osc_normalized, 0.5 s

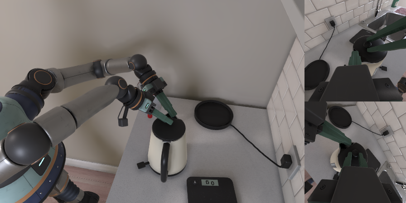R 535 186 227, 64 22 -73, 67 -63 40, 21. L 551 239 209, 65 -51 -55, -63 -78 -2, 0. Camera 598 -391 849, -14 72 -68, 98 18 -2

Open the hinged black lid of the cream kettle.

[0.001, -0.022, 0.080, 0.100, 0.003, -0.004, 1.00, 0.000, -0.002, -0.115, 0.000, 0.000, 0.000, 1.00]
